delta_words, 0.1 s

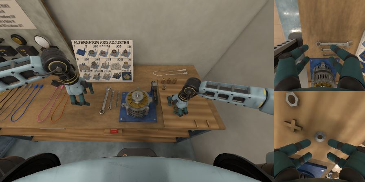R 238 563 262, -7 100 -3, 38 0 -93, 35, tips 19 -26 110, 19 26 110, -19 26 110, -19 -26 110. L -258 414 254, 0 100 1, 1 -1 100, 55, tips 19 35 132, 19 -36 131, -19 -35 131, -19 35 131. Base. Head 0 54. Camera 578, 0 81 58, 100 0 0

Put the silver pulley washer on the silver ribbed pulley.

R down 11 near 1 tipaway 0 open 1t500500500i500500500m500500500r500500500 L right 0 close 1t500501500i500500500m500500500r500500500 B500500500 E500500
